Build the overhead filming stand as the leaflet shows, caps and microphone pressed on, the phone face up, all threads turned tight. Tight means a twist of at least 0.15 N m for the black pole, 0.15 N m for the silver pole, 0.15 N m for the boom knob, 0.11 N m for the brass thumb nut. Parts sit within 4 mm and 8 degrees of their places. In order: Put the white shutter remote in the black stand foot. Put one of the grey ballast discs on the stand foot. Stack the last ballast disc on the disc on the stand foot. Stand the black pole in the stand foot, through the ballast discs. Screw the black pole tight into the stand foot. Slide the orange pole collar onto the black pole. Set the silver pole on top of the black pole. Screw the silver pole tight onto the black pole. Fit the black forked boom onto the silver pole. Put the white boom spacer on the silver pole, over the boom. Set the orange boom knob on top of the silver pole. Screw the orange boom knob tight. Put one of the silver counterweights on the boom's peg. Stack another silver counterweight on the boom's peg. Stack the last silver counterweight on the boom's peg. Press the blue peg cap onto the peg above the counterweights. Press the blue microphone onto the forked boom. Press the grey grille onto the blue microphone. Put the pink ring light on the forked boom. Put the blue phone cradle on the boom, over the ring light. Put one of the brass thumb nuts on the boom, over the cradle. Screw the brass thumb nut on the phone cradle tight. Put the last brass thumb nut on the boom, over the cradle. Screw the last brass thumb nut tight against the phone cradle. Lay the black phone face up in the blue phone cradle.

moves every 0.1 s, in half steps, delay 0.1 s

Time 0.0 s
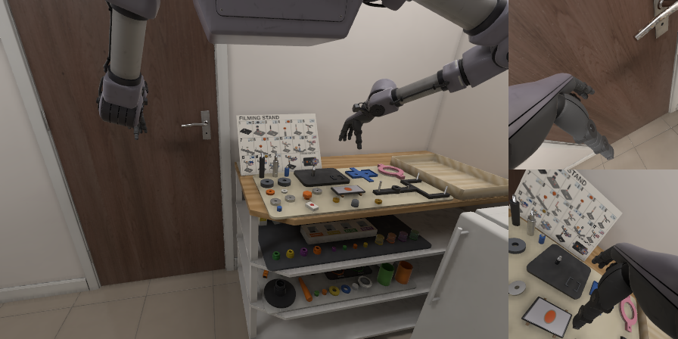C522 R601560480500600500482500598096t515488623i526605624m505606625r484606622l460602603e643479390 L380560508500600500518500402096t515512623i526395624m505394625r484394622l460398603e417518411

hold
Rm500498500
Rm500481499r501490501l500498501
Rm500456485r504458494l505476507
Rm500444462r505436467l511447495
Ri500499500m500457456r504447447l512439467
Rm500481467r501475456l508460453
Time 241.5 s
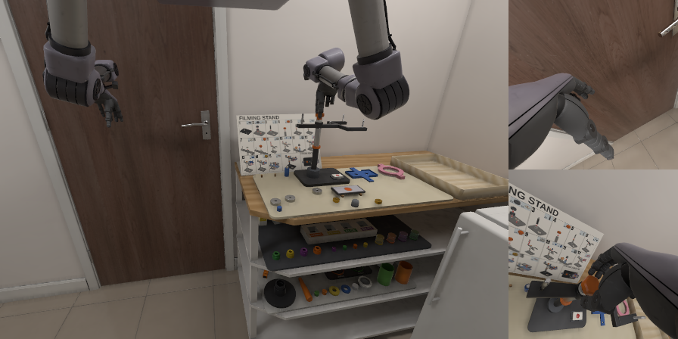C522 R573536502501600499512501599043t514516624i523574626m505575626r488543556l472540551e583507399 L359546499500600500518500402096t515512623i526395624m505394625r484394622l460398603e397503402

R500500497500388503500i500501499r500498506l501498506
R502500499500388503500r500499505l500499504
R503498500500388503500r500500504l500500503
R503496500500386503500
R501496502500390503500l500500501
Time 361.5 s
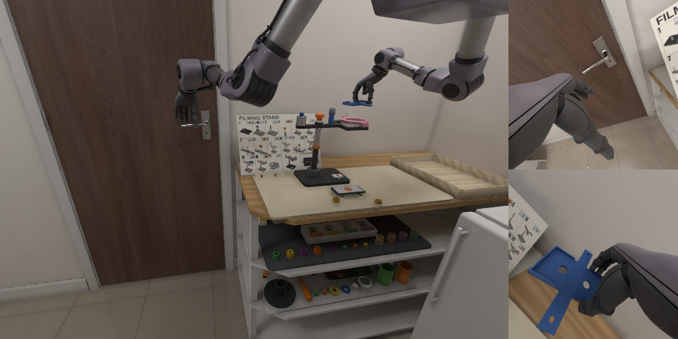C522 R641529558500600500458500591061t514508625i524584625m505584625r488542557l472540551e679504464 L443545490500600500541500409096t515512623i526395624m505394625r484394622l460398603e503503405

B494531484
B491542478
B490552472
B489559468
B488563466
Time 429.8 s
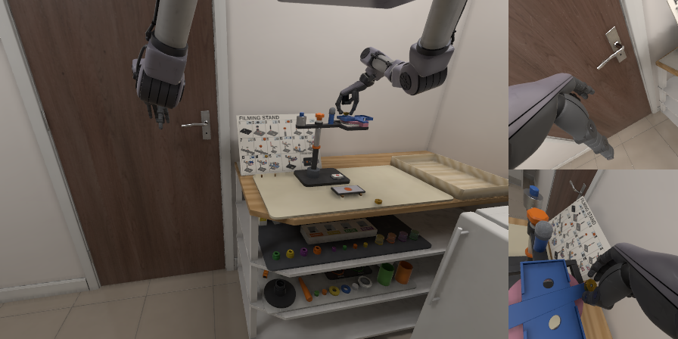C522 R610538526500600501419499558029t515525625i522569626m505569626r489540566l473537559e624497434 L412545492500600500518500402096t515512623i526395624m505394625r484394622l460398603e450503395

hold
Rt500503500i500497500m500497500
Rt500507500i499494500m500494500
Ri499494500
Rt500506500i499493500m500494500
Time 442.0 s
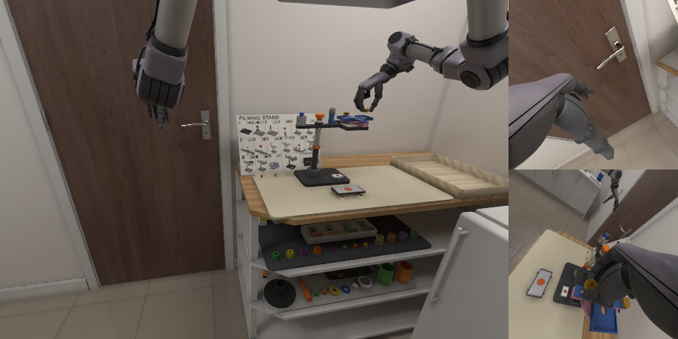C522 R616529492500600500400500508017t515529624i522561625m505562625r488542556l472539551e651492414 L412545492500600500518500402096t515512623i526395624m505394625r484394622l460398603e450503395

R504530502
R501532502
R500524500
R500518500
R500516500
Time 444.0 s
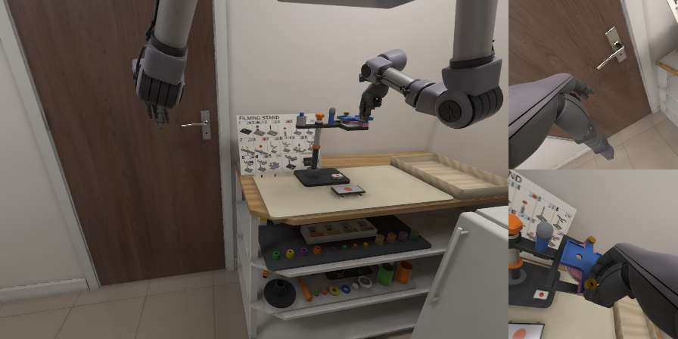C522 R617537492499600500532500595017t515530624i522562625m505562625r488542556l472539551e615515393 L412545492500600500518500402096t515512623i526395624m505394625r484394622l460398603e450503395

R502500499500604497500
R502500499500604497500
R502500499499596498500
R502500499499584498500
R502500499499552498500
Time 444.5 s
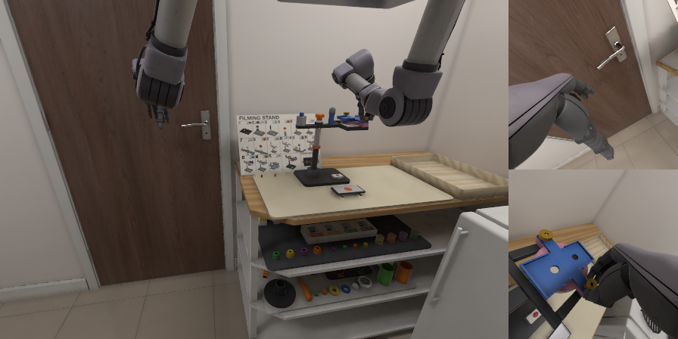C522 R617537493499600501591500541017t515529624i522562625m505561625r488542556l472539551e596515404 L412545492500600500518500402096t515512623i526395624m505394625r484394622l460398603e450503395

R502500499499518498500
hold
hold
Rt501511497i500494499m500496498r500501500l500501499
R502502499500492500500t500504499i500498499m500499499r500501500l500501500
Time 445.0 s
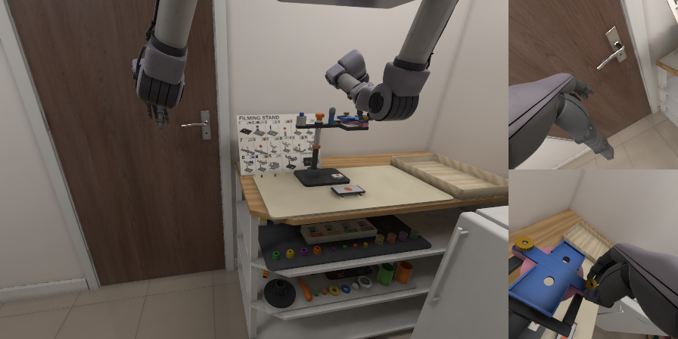C522 R617537493500600500598500518017t515529625i522562625m505561625r488542556l472539551e593514410 L412545492500600500518500402096t515512623i526395624m505394625r484394622l460398603e450503395

R500500500500460500500t500499500i500501500m500501500r500499500l500499500
R500500500498424501500r500499500l500499501
R500500500500400500500t500499500i500501500m500501500
R498498501501392502500t500499500i500501500m500501500
R498496501501388502500t500498500i500503500m500503500
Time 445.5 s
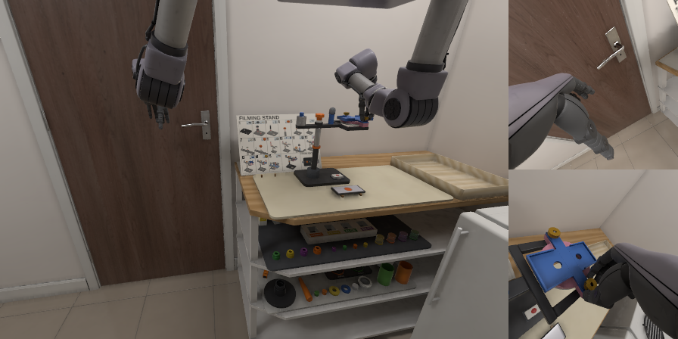C522 R617538492500600499568500574021t515527625i522564626m505563625r488542556l472539552e603516397 L412545492500600500518500402096t515512623i526395624m505394625r484394622l460398603e450503395

R498496501501384502500t500496500i500505500m500505500r500499503l500499502
R497496500503384500500t500497500i500504500r500499505l500499504
R497496500501386502500t500499500r500498506l500499505
R497498497500386503500t500501500r500499506l500499505
R499496498501386504500r500500505
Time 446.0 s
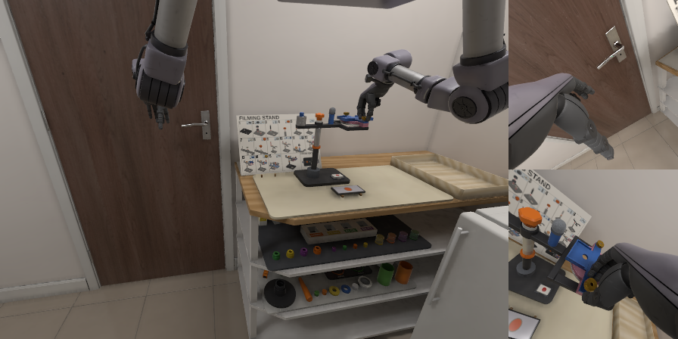C522 R617537492502600499472501596029t515524625i522569626m505568625r489540562l473538557e641505392 L412545492500600500518500402096t515512623i526395624m505394625r484394622l460398603e450503395

R497498497501386504500r500500503l500500502
R499496498500388503500r500500502l500500501
R497496500500388503500l500500501
R498496501501388504500
R497496500501392504500
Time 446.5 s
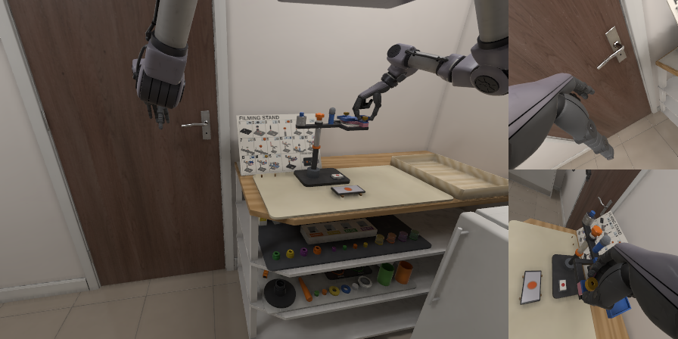C522 R617537492501600500404501527028t515525625i522569626m505568625r489540566l473538559e650495409 L412545492500600500518500402096t515512623i526395624m505394625r484394622l460398603e450503395

R497496500500404503500
R497496500500442503500
R498496501500476503500
R500498500500494500500
hold
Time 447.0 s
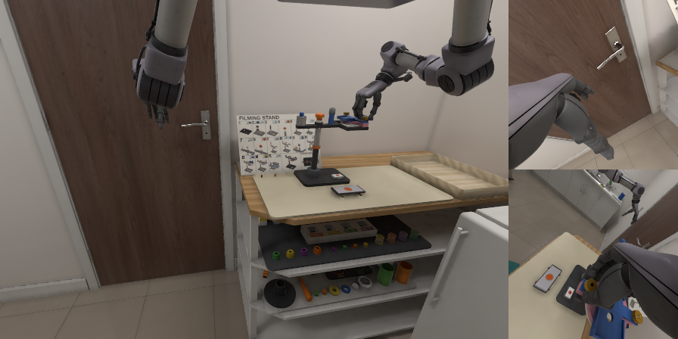C522 R617537492500600500402500482028t515525625i522569626m505568625r489540566l473538559e642496420 L412545492500600500518500402096t515512623i526395624m505394625r484394622l460398603e450503395

hold
Rt500503500i500497500m500498500
Rt500506500i499494500m500495500
Rt500506500m500495500
Rt500501500i499494500m500495500
Ri499494500m500495500
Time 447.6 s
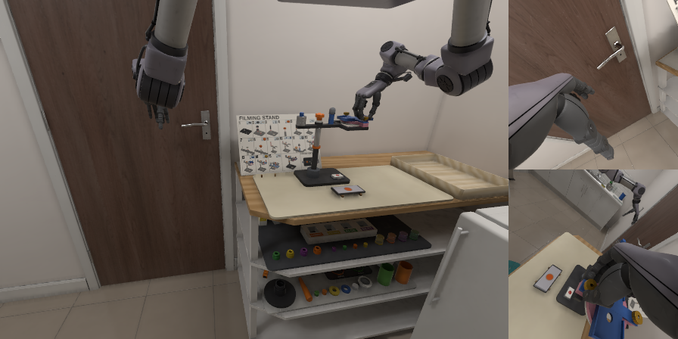C522 R617537492500600500402500482020t515528625i522563626m505564625r489540566l473538559e642496420 L412545492500600500518500402096t515512623i526395624m505394625r484394622l460398603e450503395

Rt500503499i500498500m500499500
Rt501510498i500497499m500498499r500500499l500500499
Rt501516496i500496498m500497498r500500497l500500497
R500502500500506500500t501518495i499493497m500494497
R500502500500538500500r500500497
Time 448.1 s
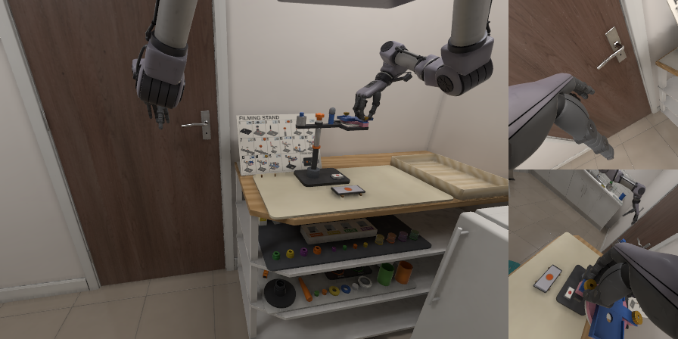C522 R617537492500600500402500482018t515529625i522562626m505562625r489540565l473538558e642496420 L412545492500600500518500402096t515512623i526395624m505394625r484394622l460398603e450503395

R500500500500576500500t502517495i499492497m500493497r500500497l500500498
R498500501500598500500l500500498
R498500501500608500500r500500497l500500498
R498500501503612500500r500500497l500500498
R498500501503610500500
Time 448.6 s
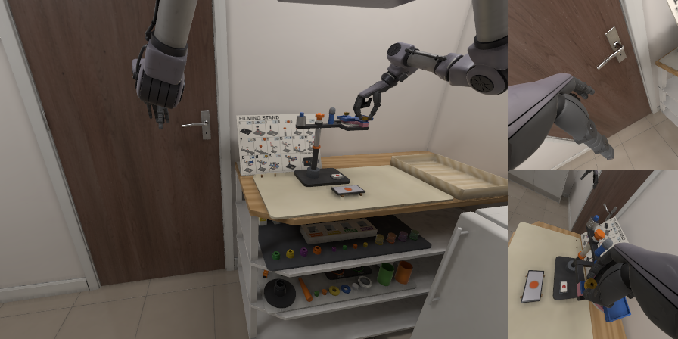C522 R617537492501600499412501547017t515530624i522562625m505562625r489540561l473538555e653494404 L412545492500600500518500402096t515512623i526395624m505394625r484394622l460398603e450503395

R498500501503610500500r500501497l500501498
R500500503503612500500
R500500503502610499500
R500500503499612498500r500501499l500501499
R501500502499614498500
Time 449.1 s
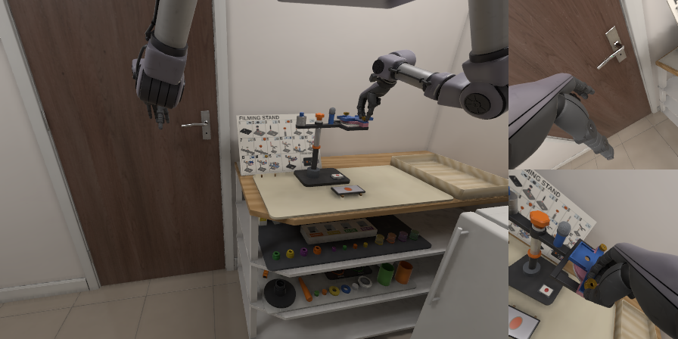C522 R616537492499600500492500600017t515530624i522562625m505562625r488541557l473538552e635508390 L412545492500600500518500402096t515512623i526395624m505394625r484394622l460398603e450503395

R501500502499612498500
R501500502497614497500r500501499l500501499
R501500502497612497500
R500500500497606497500
R502500499497592497500
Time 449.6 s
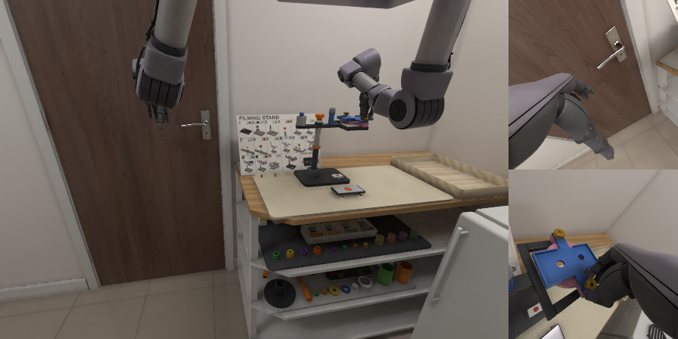C522 R617537493499600501586500551017t515530625i522562625m505562625r488543555l472540551e596515404 L412545492500600500518500402096t515512623i526395624m505394625r484394622l460398603e450503395

R502500499499558498500
R502500499499522498500
hold
hold
Rt501512497i499494498m500495498
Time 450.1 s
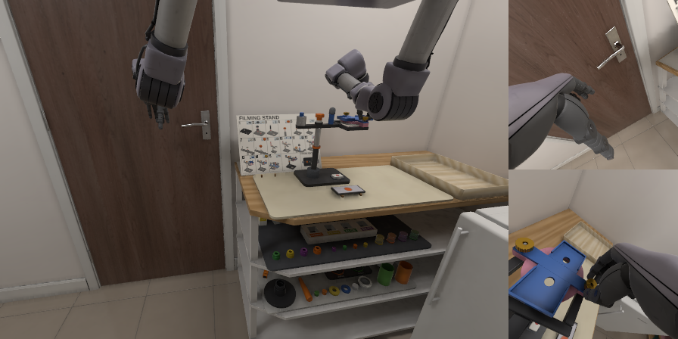C522 R617537493500600501598500518017t515530625i522562625m505562625r488543555l472540551e593514410 L412545492500600500518500402096t515512623i526395624m505394625r484394622l460398603e450503395

R502500499498492501500t500504499i500498499m500498499
R500500500498460501500t500499500i500501500m500501500
R500500500500424500500
R499500498500400500500i500501500m500501500
R499500498500392500500t500499500i500501500m500501500
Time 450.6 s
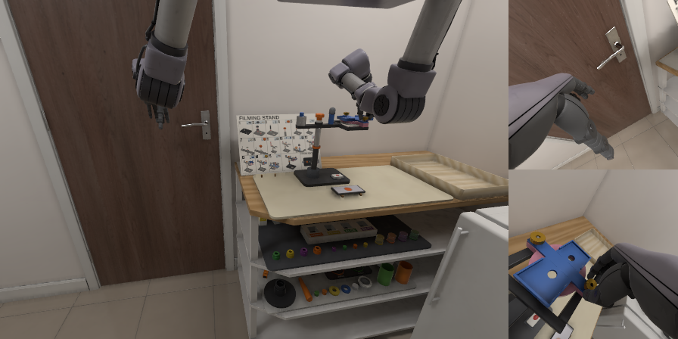C522 R617537493500600500590500544020t515528625i522563625m505563625r488543555l472540551e596515404 L412545492500600500518500402096t515512623i526395624m505394625r484394622l460398603e450503395

R499500498500388500500t500498500i500503500m500503500
R499500498501388502500t500496500i500504500m500504500
R499498498501386502500
R499498498501386502500t500499500m500502500r500498504l500499503
R497498500500386503500i500501500m500501500r500497506l500499504
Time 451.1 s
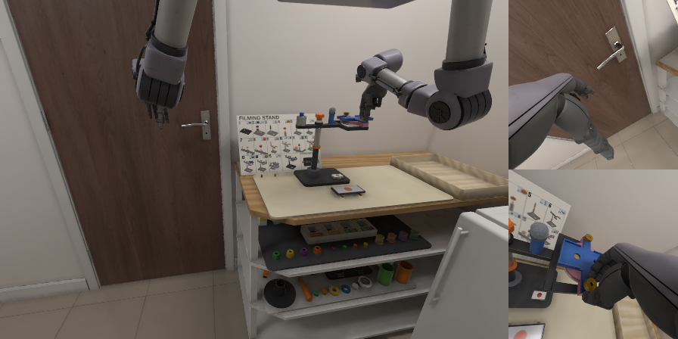C522 R617537492501600500512500599028t515524625i522567625m505567625r488543555l472540551e625512391 L412545492500600500518500402096t515512623i526395624m505394625r484394622l460398603e450503395

R499498498500388503500r500497507l500499504
R499498498500388503500r500499506l500499505
R500500497500388503500r500500505l500499504
R500498500500388503500l500499504
R500498500500390503500
